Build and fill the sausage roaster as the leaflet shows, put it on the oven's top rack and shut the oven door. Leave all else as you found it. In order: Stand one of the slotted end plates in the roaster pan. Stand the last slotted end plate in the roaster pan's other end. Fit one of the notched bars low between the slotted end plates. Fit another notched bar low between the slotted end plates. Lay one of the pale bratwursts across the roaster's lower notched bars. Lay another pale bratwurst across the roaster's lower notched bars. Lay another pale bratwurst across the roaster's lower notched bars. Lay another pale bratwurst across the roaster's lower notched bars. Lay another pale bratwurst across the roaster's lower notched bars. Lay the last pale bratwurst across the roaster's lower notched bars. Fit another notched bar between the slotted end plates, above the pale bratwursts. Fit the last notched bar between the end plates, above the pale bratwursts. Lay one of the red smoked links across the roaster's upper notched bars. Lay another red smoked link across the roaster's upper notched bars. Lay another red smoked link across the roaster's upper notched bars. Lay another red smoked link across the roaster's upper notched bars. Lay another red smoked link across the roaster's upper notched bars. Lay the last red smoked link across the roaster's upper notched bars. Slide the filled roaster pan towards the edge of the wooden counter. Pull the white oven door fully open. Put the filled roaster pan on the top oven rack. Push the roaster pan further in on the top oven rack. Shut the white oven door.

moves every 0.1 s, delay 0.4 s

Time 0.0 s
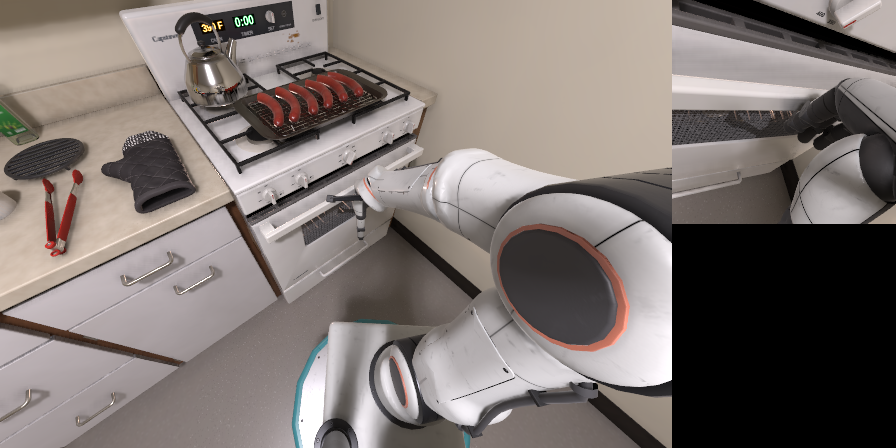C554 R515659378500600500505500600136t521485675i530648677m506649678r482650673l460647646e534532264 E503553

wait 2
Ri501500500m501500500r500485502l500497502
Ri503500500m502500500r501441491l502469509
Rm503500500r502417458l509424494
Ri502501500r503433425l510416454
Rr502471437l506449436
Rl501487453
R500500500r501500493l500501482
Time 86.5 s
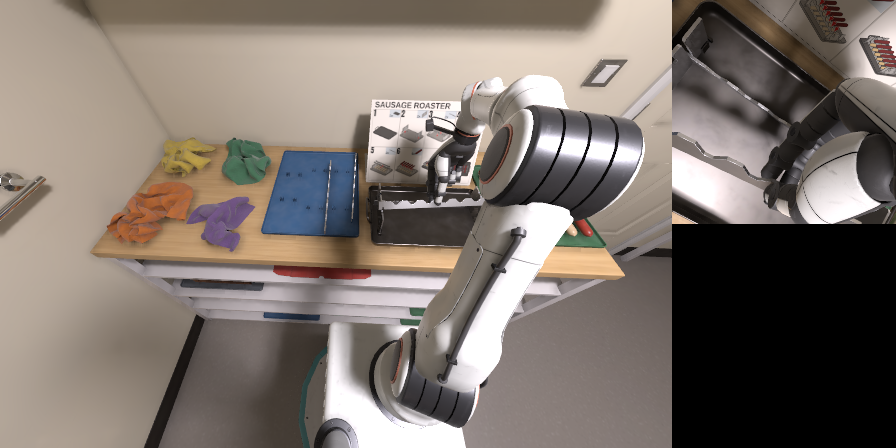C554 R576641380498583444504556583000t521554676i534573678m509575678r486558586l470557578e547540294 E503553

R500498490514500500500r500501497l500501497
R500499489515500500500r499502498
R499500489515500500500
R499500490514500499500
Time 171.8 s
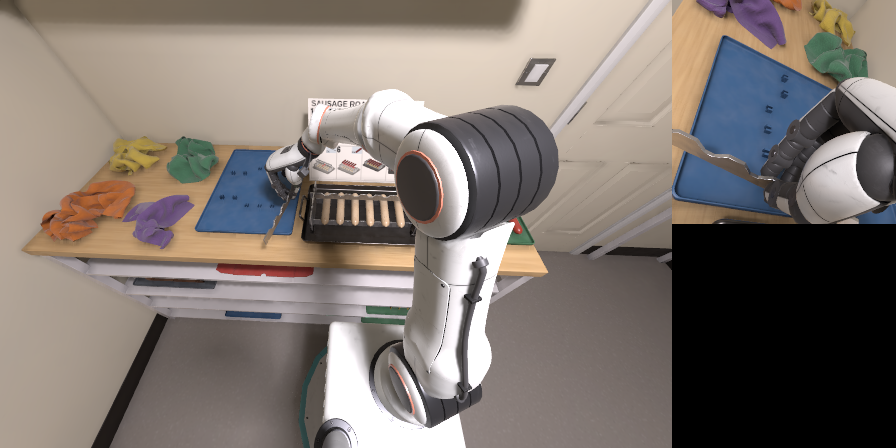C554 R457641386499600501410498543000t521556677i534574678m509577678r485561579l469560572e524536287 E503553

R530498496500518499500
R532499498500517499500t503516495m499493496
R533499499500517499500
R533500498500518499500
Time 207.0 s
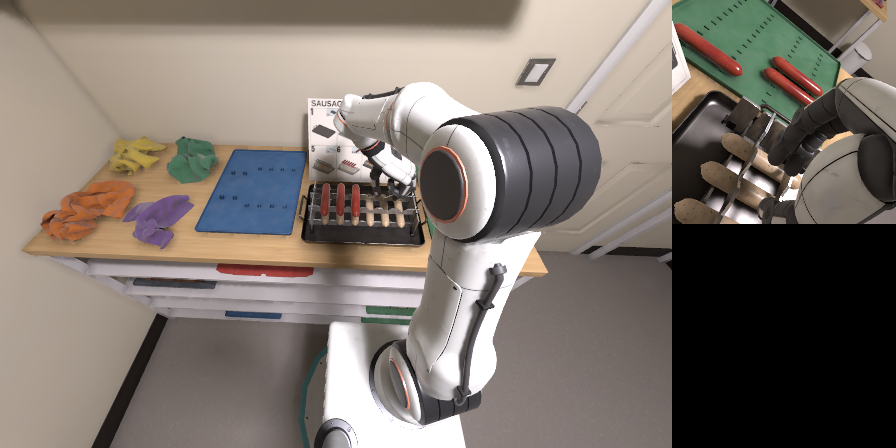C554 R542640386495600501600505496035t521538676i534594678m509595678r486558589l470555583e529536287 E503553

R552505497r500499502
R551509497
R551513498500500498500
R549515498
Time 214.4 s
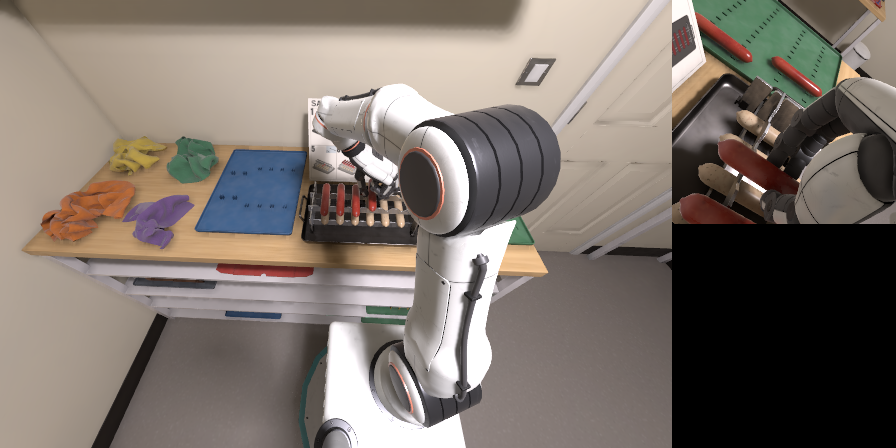C554 R524643386497600500600503497022t522546675i533589677m508588677r486560579l469560572e523538292 E503553

R501499499
hold
Rt500506499m500496499
Rt500502500i500499500m500499500
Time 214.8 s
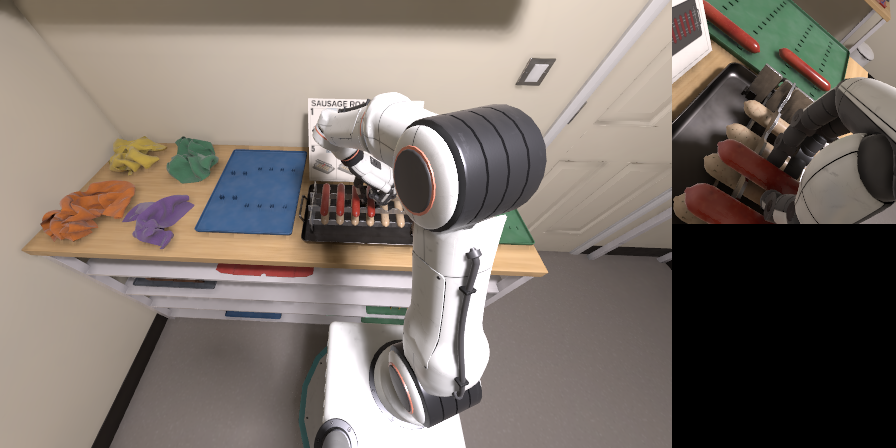C554 R524648386497600500600503497022t522546675i533589677m508588677r486560579l469560572e523539293 E503553

R501498499t500499500i500501500m500501500
Ri500502500m500501500
R501498499t500498500i500502500m500502500
R500497499i500502500
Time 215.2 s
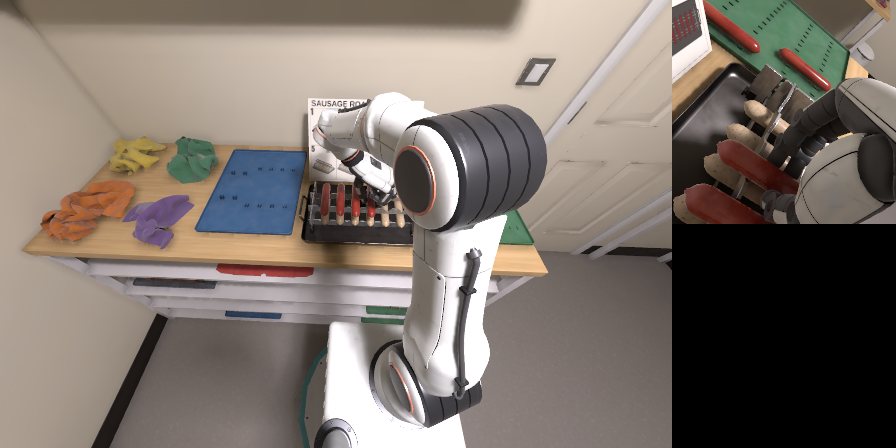C554 R524648386497600500600503497022t522545676i533590677m509589678r486560579l469560572e523539293 E503553

R501495500i500501500
R506487503
R514479506m500501500r500500501l500500501
R527482514501500499500t500498500i500501500m500503500r500496504l500500504
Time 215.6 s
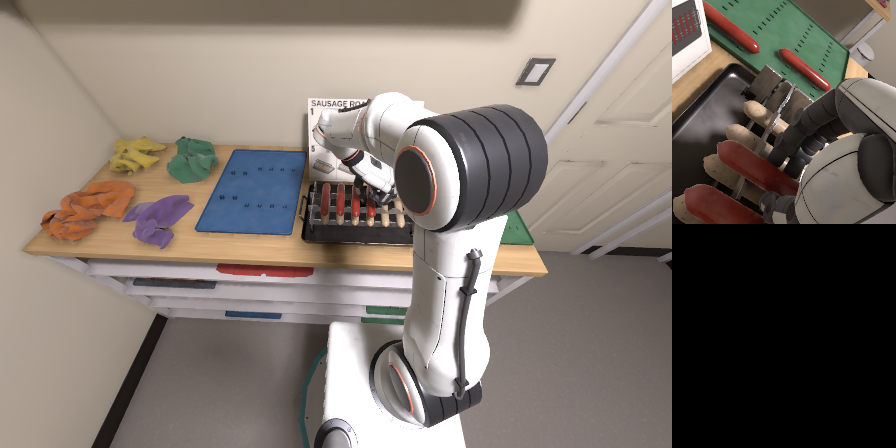C554 R524648386496600500600504497027t522543676i533592678m509591678r486560579l469560572e523539293 E503553

R539491522502500498500t500497501r500497509l501497507
R545496526503500498500t500497501r500499506l502495506
R544497525503501498500t500497501i500501501r500500504l501498506
R544497525504501497500r500500503l501499505
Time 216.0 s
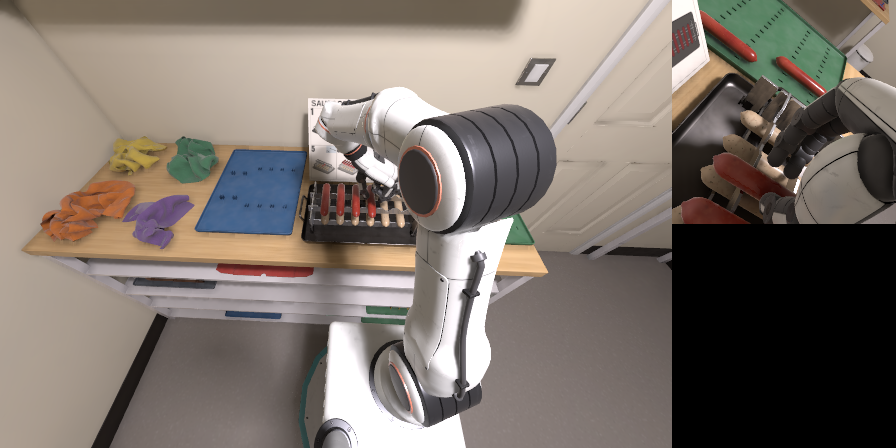C554 R528642389497600500600503498028t522543676i533592677m509592678r486560580l469560573e525538292 E503553

R544498526504501497500t500499500r500500503l500500503
R544499526504500497500r500500503l500500502
R544502525504500497500r500500503
R544508525504501497500r500500503
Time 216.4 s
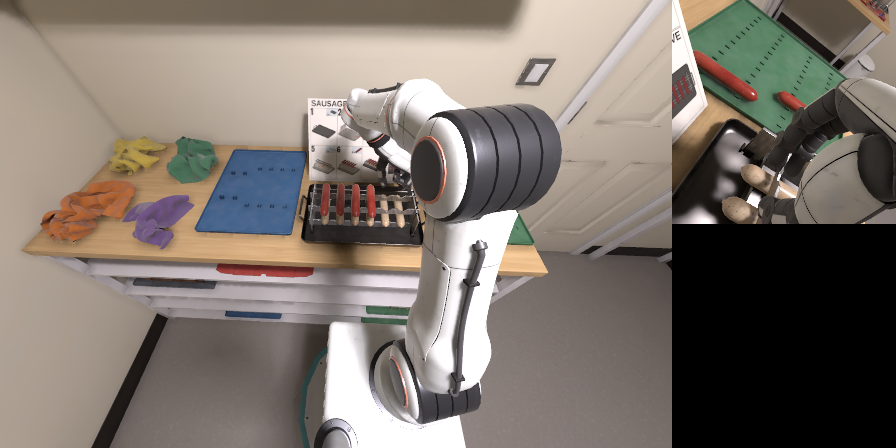C554 R550640402500600504600500497034t522539677i534594678m509594678r486557589l470556582e529541298 E503553

R541513524504501497500
R539520522504501497500
R538525521504500497500
R530524517504500497500
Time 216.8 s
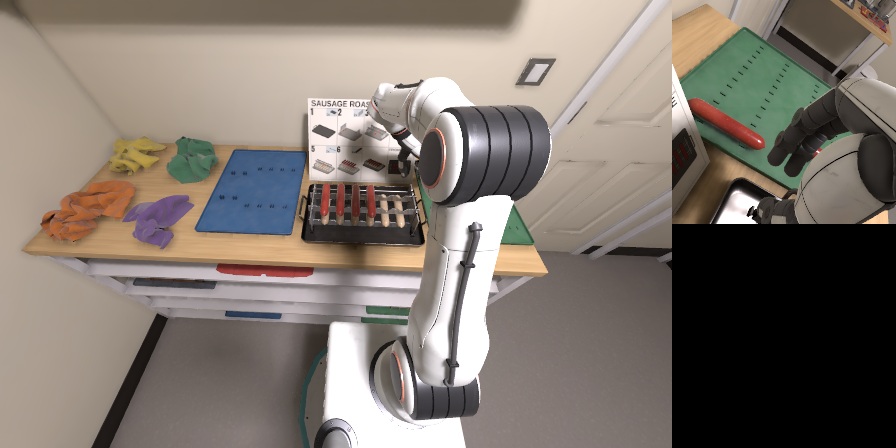C554 R567640412503600508600498496034t521539677i534594678m509594678r486557592l469556584e534545306 E503553

R523519513
R512510507
R503503502502500499500
hold
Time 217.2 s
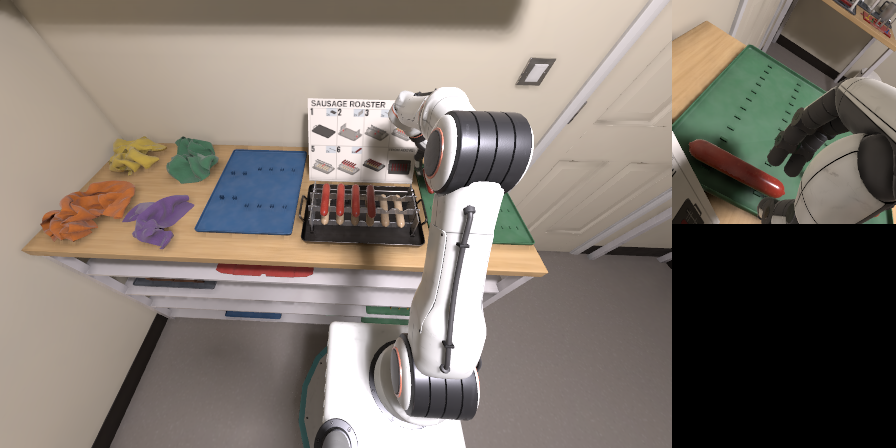C554 R584650422506599511600495496034t521539677i534594678m509594678r486557594l469556584e539552315 E503553

R500499499
R500501499t500501500i500498500
R500511503500501502500t500505499i500496499m500498499r500500499
R499522506500501503500t500502500i500498500m500498500r499500500
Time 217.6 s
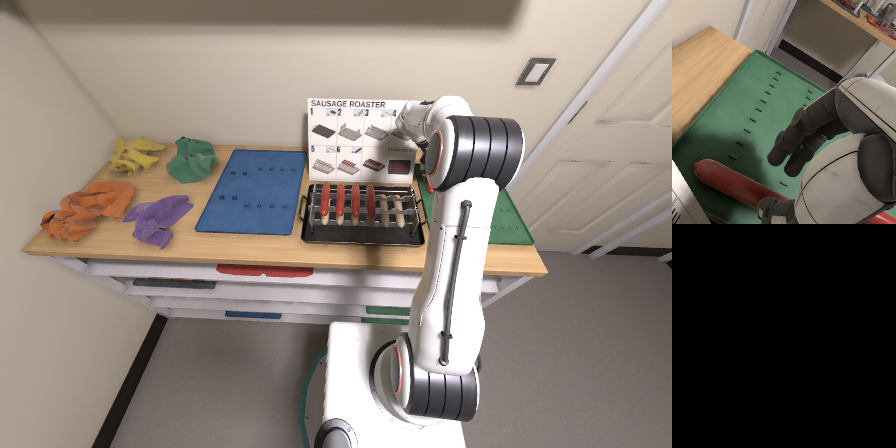C554 R588654425507599514600493495034t521539677i534594678m509594678r486557594l469556584e540554317 E503553

R500524507501500502500
R500519506i500501500r500500501
R500510504
hold
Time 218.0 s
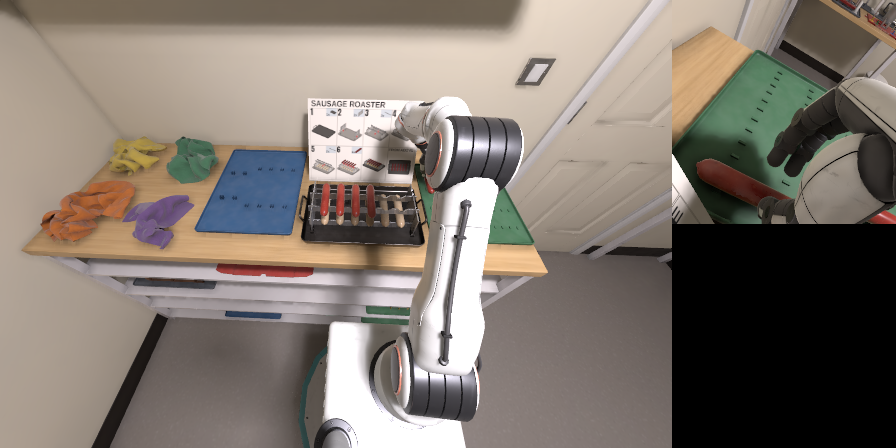C554 R588659427505599514600496494029t522542676i534591678m509593678r486557593l469556584e541556320 E503553

hold
hold
Rt500505500i500495500m500495500
R500499500
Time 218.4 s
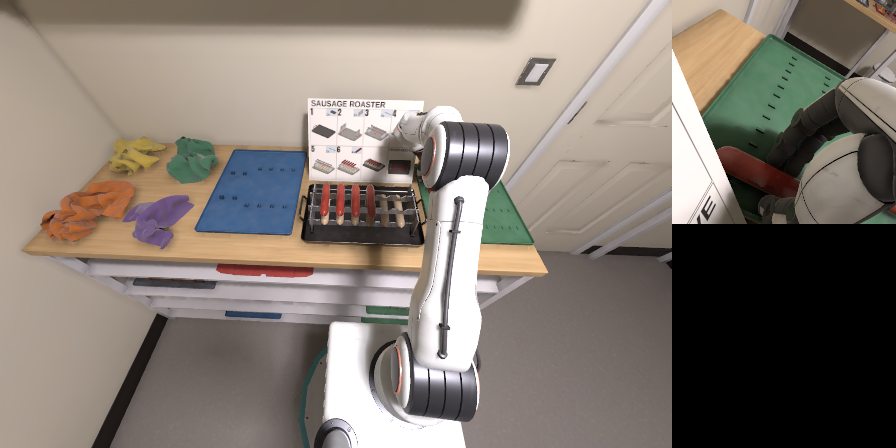C554 R588664429505599514600496494030t521541677i534592678m509592678r486557594l469556584e541559323 E503553

Rt500505500i500495500m500495500
R500499501t500502499i500499499m500499499
Rt501507498i500497499m500498499r500500498l501500499
Rt501512497i499496499m500496498r500500496l501501496
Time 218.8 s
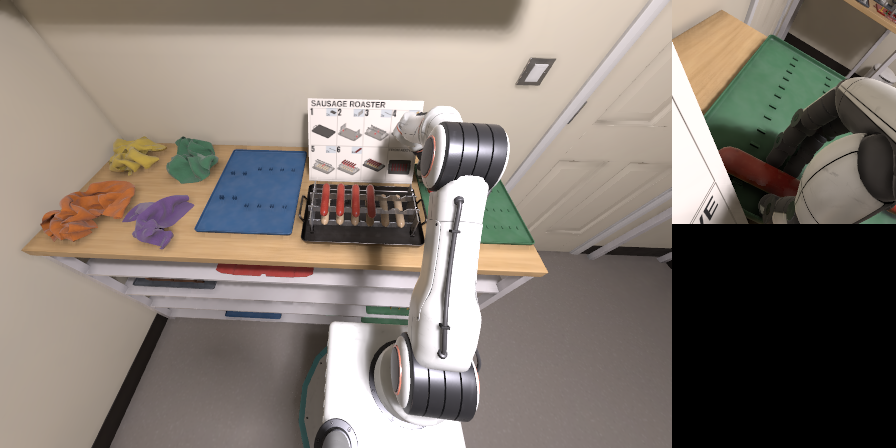C554 R588664429505599515600496495024t521543677i534589678m509589678r486557594l469556584e541559323 E503553

R501499500t501513497i499494499m500494498r500500496
R500497499r500500496l501501496
R500487493t501512497i499493498m500493498r500500496l501501497
R498475487r500500496l501501497
